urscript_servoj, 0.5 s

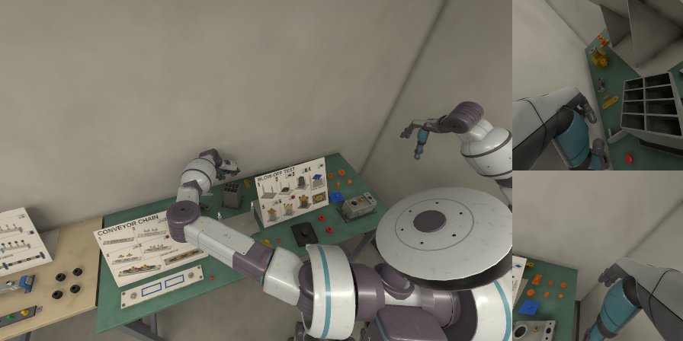R joints 109 57 -52 113 -108 101 -132, 667 -275 1340, 0 0 -100, 100 0 0, 119, tips 21 -14 152, 30 130 154, 6 130 155. L joints 104 69 -96 73 116 -51 -69, 765 589 946, 13 19 -97, -55 83 8, 20, tips 24 -30 133, 25 -86 135, 9 -54 93. Torso joints 495. Base. Camera -167 371 2012, 68 3 -73, 6 -100 1
servoj([1.8986, 0.9921, -0.9148, 1.9748, -1.8771, 1.7570, -2.3081]) # right
rq_move(0) # right
set_thumb([0.021, -0.014, 0.152]) # right
set_index([0.030, 0.130, 0.154]) # right
set_middle([0.006, 0.130, 0.155]) # right
servoj([1.8146, 1.2040, -1.6790, 1.2666, 2.0246, -0.8854, -1.1966]) # left
rq_move(211) # left
set_thumb([0.024, -0.030, 0.133]) # left
set_index([0.025, -0.086, 0.135]) # left
set_middle([0.009, -0.054, 0.093]) # left
set_torso([0.495])
set_base([0.000, 0.000, 0.0000])

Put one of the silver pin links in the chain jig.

servoj([1.8980, 0.9927, -0.9144, 1.9748, -1.8763, 1.7561, -2.3080]) # right
servoj([1.8369, 1.1646, -1.7568, 1.2698, 1.9241, -0.8685, -1.1357]) # left
rq_move(228) # left
set_thumb([0.024, -0.035, 0.133]) # left
set_index([0.027, -0.074, 0.134]) # left
set_middle([0.009, -0.055, 0.092]) # left
